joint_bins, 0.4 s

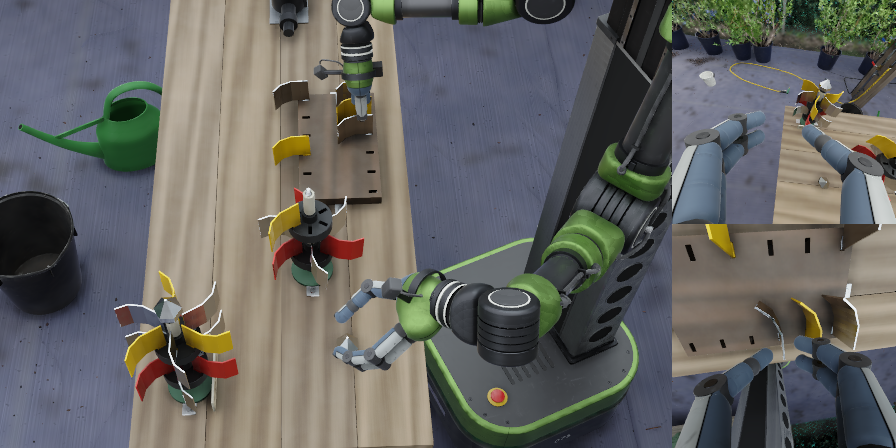R joints 30 -16 100 33 -93 82, 314 -307 109, -11 -8 -99, -36 -93 11, 23, tips 0 -21 145, 12 20 147, -12 20 146. L joints 28 13 104 69 -104 47, 622 302 424, 78 -28 -56, -34 -94 0, 40, tips 0 29 145, 12 -28 147, -12 -28 147. Torso joints 840. Base. Camera 873 844 1543, -23 -52 -82, -91 41 -1

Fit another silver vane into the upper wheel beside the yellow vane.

128 128 127 128 129 128 47 128 128 128 128 128 128 128 128 128 128 128 128 128 128 128 80 128 128 128 128 128 128 128 128 128 128 128 128 128
